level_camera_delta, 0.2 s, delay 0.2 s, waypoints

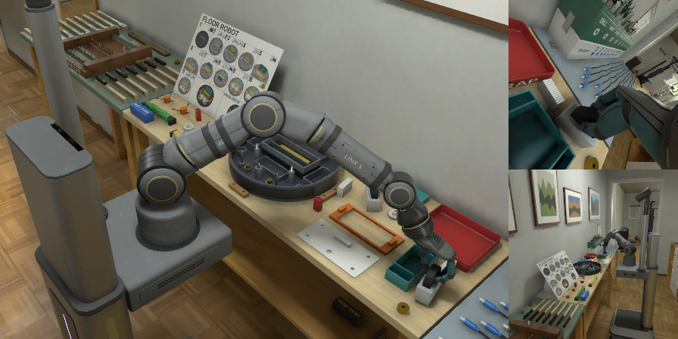R 393 854 798, 0 100 0, 82 0 -57, 13, tips 13 26 104, 17 52 105, 3 52 105. Base. Camera 922, 0 59 81, 100 -1 0

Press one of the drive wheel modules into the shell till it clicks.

R494451510500501500487t501511496i500493498m500497499 B500500500
